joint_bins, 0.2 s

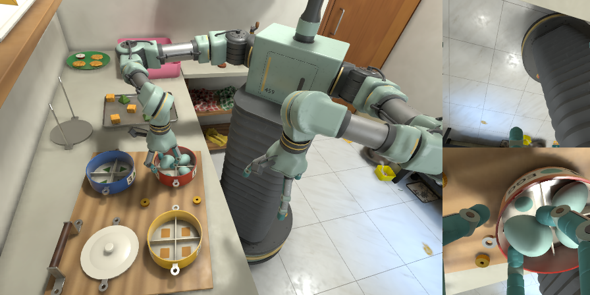R joints 81 52 -86 115 -131 108 37, 442 -253 103, 0 0 -100, -99 15 0, 49, tips 0 -37 147, 27 15 149, -26 14 148. L joints 101 32 -88 112 -116 115 -47, 438 114 238, 0 0 -100, 0 -100 0, 142, tips 0 82 147, 71 -41 147, -71 -41 147. Torso joints 365. Base. Camera 870 133 732, -67 -29 -69, -48 87 10

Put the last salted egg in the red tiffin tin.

118 126 125 124 122 119 130 81 128 128 128 128 128 128 128 128 128 128 128 128 128 128 128 128 255 128 128 128 128 128 128 128 128 128 128 128 128 128
